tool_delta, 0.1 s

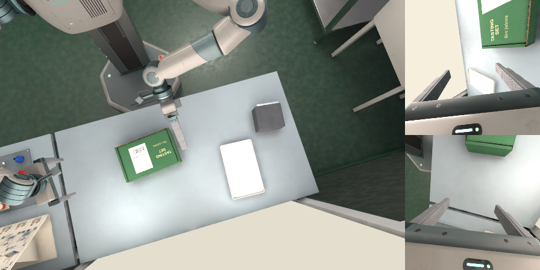R -526 934 -24, -3 99 9, 37 10 -92, 128. L -85 918 132, 28 65 -71, -24 76 60, 128. Base. Camera 1132, 0 99 15, 100 0 0

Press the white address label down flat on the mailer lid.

done
